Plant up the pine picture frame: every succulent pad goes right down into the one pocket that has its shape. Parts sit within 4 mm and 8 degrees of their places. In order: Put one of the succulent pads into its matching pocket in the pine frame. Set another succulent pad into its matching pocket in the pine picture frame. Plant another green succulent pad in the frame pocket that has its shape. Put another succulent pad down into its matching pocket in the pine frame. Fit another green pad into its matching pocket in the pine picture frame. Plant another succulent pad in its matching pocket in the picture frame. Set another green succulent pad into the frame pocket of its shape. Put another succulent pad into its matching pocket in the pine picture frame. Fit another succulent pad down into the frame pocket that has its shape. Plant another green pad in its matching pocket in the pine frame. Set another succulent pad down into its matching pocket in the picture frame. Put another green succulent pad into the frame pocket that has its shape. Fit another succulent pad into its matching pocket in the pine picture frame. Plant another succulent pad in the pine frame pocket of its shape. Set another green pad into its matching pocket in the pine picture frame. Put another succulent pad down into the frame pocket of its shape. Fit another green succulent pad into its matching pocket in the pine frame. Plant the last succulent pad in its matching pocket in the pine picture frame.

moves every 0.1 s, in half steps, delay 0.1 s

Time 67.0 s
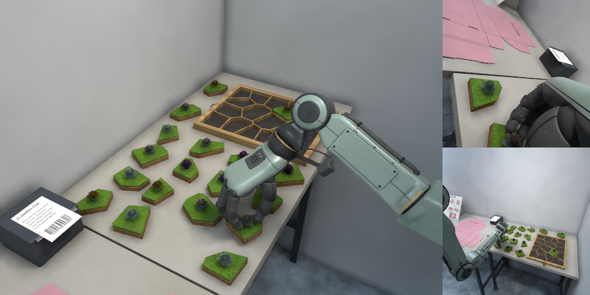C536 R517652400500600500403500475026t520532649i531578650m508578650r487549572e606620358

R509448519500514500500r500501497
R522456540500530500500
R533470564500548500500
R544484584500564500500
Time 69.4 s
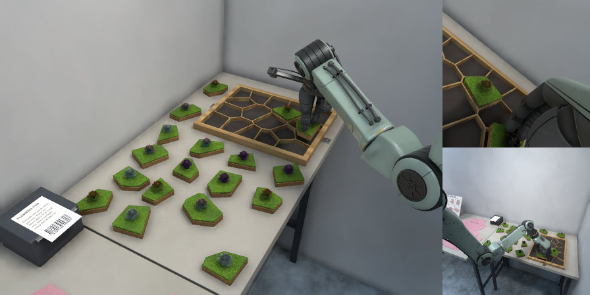C536 R563650486500600500547500588026t520532649i531578650m508577650r487550569e594613385

hold
hold
R502502499
R502504499500498500500
R502508499
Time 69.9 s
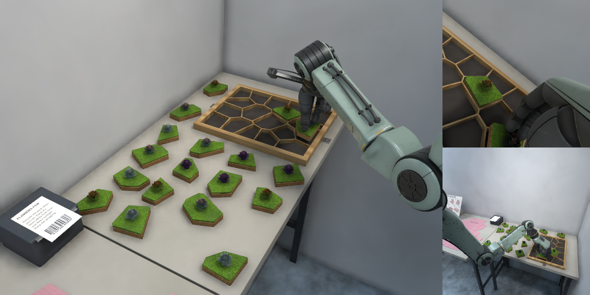C536 R563651486500600500547500588026t520532649i531578650m508577650r487550569e594613384

R502510501
R500510500
R500510500
R500510500
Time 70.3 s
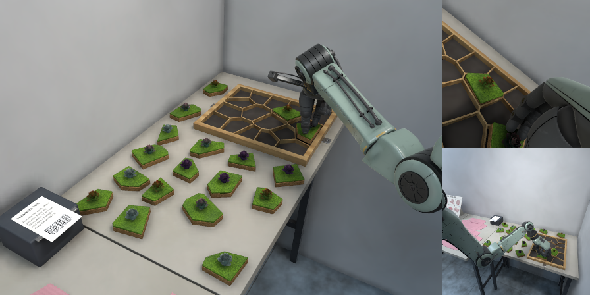C536 R563653486500600500546500589026t520532649i531578650m508577650r487550569e594613384

R500510500
R500510500
R500512500
R500510500
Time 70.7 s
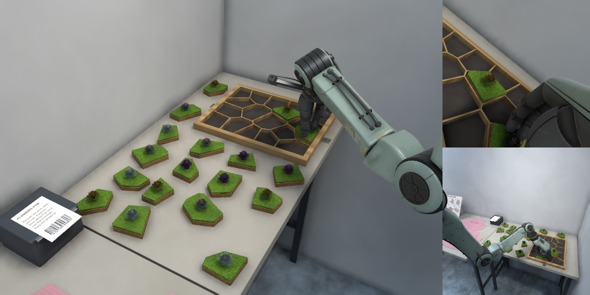C536 R563656486500600500546500589026t520532649i531578650m508577650r487550569e594614383

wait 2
Rt501504499i500498499m500498499
Rt500501500i500499500m500499500
Rt500499500i500501500m500501500
hold
Rt500499500i500501500m500501500
Rt500499500i500502500m500501500
